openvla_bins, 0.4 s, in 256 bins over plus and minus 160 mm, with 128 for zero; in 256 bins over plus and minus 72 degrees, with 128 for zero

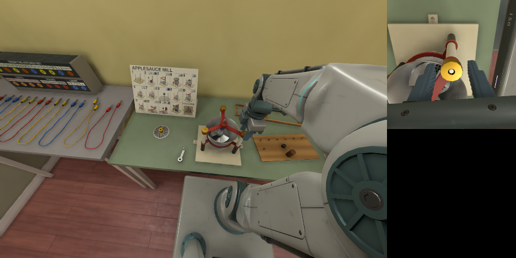R 216 16 545, 0 59 81, -1 81 -58, 43. Base. Camera 651, 0 -59 -81

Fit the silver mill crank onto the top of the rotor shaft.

117 119 113 128 123 121 74 128 128 128
